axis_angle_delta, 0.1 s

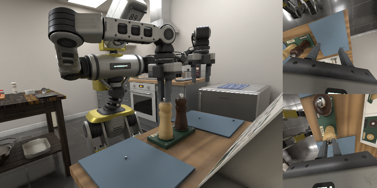R 418 5 167, 0 0 -100, 99 16 0, 17. L 378 278 204, 0 0 -100, 40 92 0, 60. Base. Camera 792 -356 284, -81 56 -19, 58 81 -5

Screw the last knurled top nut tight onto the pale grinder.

right position: 0.0 0.0 0.0; rotation: 0.00 0.00 -1.00 27.0; gripper: 0.9
base: 0.0 0.0 0.0
